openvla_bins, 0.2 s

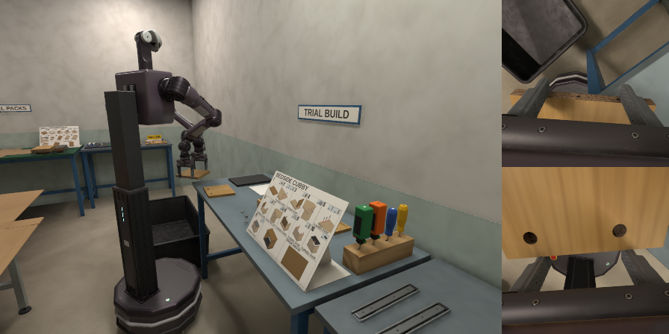R -444 67 1753, 0 98 21, 94 8 -34, 90. L -381 20 1923, 2 96 28, 94 8 -34, 90. Base. Camera 556, 0 -97 -24

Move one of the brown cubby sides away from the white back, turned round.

134 130 125 129 110 125 209 124 129 129 128 110 124 209 128 128 128
